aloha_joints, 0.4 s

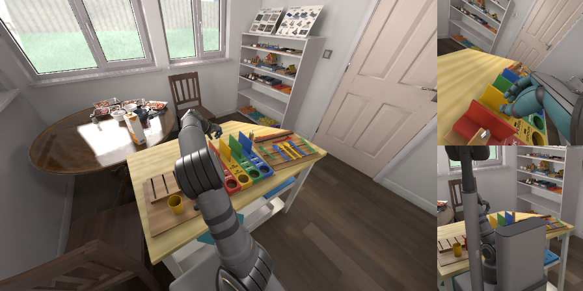R joints -18 29 -40 83 -25 53 96, 551 -215 199, 27 -11 -96, -8 -99 9, 12, tips 12 27 105, 17 52 105, 4 52 106. Torso joints 478. Base. Head -33 39. Camera 11 112 661, 65 -43 -63, -55 -83 0
[-0.312, 0.510, -0.702, 1.443, -0.441, 0.928, 1.678, 0.15, 0.012, 0.027, 0.105, 0.017, 0.052, 0.105, 0.004, 0.052, 0.106, 0.478, 0.000, 0.000, 0.000, -0.583, 0.687]

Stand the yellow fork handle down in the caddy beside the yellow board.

[-0.309, 0.511, -0.701, 1.442, -0.440, 0.926, 1.676, 0.15, 0.012, 0.028, 0.105, 0.018, 0.053, 0.105, 0.004, 0.052, 0.105, 0.478, -0.004, -0.018, 0.000, -0.583, 0.687]
